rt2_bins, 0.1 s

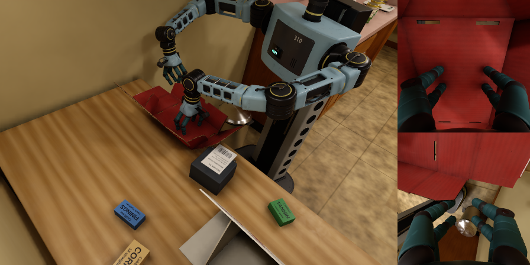R 417 -317 823, -16 31 -94, 43 -83 -35, 28, tips 19 -22 131, 19 22 131, -19 22 131, -19 -22 131. L 490 -43 797, 0 0 -100, 96 26 0, 68, tips 18 42 131, 19 -43 131, -19 -42 131, -19 43 131. Base. Camera 912 633 1541, -41 -58 -70, -87 48 11

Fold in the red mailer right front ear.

0 137 132 131 134 132 133 192 128 128 128 128 128 128 128 128 128 128 128 128 128 128 128 128 128 128 133 128 128 128 128 128 128 128 128 128 128 128 128 128 128 128
